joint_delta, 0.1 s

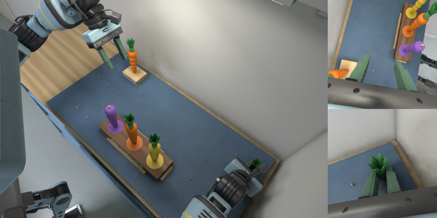R joints 114 26 -74 44 -111 37 9, 859 -279 29, 80 16 -58, 19 -98 -1, 17. L joints 135 41 -65 83 -73 98 -20, 572 201 244, 16 -44 -88, -93 -36 1, 52. Torso joints 315. Base. Camera 449 -342 774, 27 47 -84, 88 -47 3

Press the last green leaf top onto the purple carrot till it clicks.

R511501502503502512500483 B500500500
